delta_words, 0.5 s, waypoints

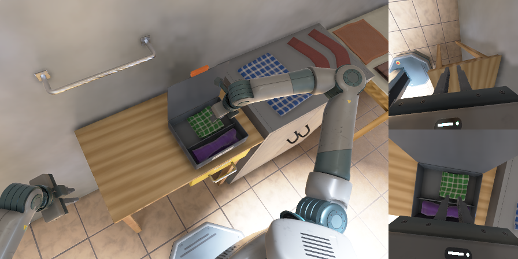R 177 913 535, -13 97 20, 84 0 54, 26. L -333 912 200, 9 96 25, -50 -17 85, 24. Base. Camera 1054, 8 89 46, 100 -9 0

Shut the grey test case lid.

R left 10 up 32 away 8 tipaway 0 open 48 L right 0 B500500500
